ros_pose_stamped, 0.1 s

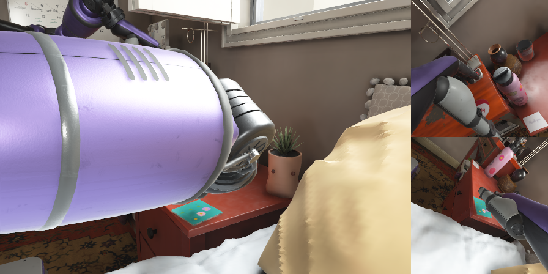R 667 -546 635, 16 6 -99, 37 92 11, 52, tips 97 182 130, 47 251 170, 8 268 179, -30 254 170, -69 215 149. L 772 134 923, 0 0 -100, -100 0 0, 168, tips 26 19 216, 37 -182 218, 7 -183 219, -22 -184 213, -49 -181 180. Camera 398 -986 981, 49 84 -23, 86 -50 0
right_pose: {position: {x: 0.6667, y: -0.5458, z: 0.6346}, orientation: {x: 0.192, y: 0.978, z: 0.044, w: 0.073}}
right_gripper: {position: 0.0517}
right_thumb: {thumb_x: 0.0972, thumb_y: 0.1817, thumb_z: 0.1297}
right_index: {index_x: 0.0470, index_y: 0.2509, index_z: 0.1696}
right_middle: {middle_x: 0.0076, middle_y: 0.2681, middle_z: 0.1786}
right_ring: {ring_x: -0.0304, ring_y: 0.2536, ring_z: 0.1702}
right_little: {little_x: -0.0694, little_y: 0.2145, little_z: 0.1486}
left_pose: {position: {x: 0.7725, y: 0.1336, z: 0.9235}, orientation: {x: 0.707, y: -0.707, z: -0.002, w: 0.000}}
left_gripper: {position: 0.1680}
left_thumb: {thumb_x: 0.0264, thumb_y: 0.0186, thumb_z: 0.2162}
left_index: {index_x: 0.0368, index_y: -0.1825, index_z: 0.2183}
left_middle: {middle_x: 0.0070, middle_y: -0.1831, middle_z: 0.2192}
left_ring: {ring_x: -0.0219, ring_y: -0.1839, ring_z: 0.2128}
left_little: {little_x: -0.0490, little_y: -0.1809, little_z: 0.1799}

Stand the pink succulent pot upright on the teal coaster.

right_pose: {position: {x: 0.6661, y: -0.5467, z: 0.6537}, orientation: {x: 0.192, y: 0.978, z: 0.041, w: 0.071}}
right_gripper: {position: 0.0518}
right_index: {index_x: 0.0468, index_y: 0.2505, index_z: 0.1701}
right_middle: {middle_x: 0.0072, middle_y: 0.2677, middle_z: 0.1787}
left_pose: {position: {x: 0.7716, y: 0.1335, z: 0.9224}, orientation: {x: 0.707, y: -0.707, z: 0.000, w: 0.000}}
